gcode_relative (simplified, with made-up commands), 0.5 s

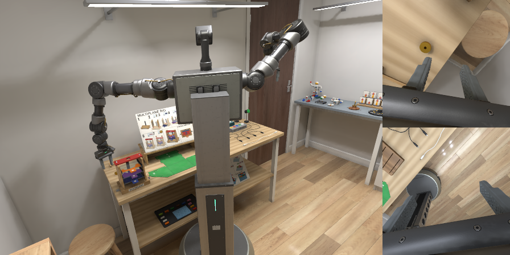R 427 -468 533, 0 0 -100, 0 -100 0, 110. L 113 699 104, 0 0 -100, -79 61 0, 50. Base. Camera -1141 64 840, 93 3 -37, 0 -100 -8

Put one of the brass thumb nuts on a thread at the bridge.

T2 G91 G1 X42.1 Y-23.1 Z-15.4 A0.1 B-0.2 C4.5 S50.4
